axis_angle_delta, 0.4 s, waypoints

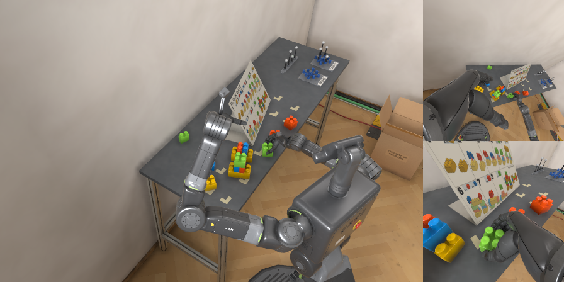R 548 -292 45, 37 44 -82, 76 -65 0, 57, tips 15 10 125, 21 82 126, 4 82 126, -12 82 122, -27 79 109. L 374 162 637, 0 -81 -58, -93 -21 30, 96, tips 15 12 123, 21 -106 124, 4 -106 125, -13 -107 122, -28 -104 102. Base. Camera -334 830 1540, 53 -44 -72, -64 -77 0

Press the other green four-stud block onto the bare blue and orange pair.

right position: 0.0 0.0 -1.0; rotation: 0.17 -0.74 -0.65 0.1; gripper: 3.6; thumb: 0.1 2.5 -0.4; index: -0.1 -1.5 -0.2; middle: 0.0 -1.0 -0.2; ring: 0.0 -0.8 0.0; little: 0.0 -0.3 0.0
left position: 0.0 0.0 0.0; middle: 0.0 0.0 0.0
base: 0.0 0.0 0.0
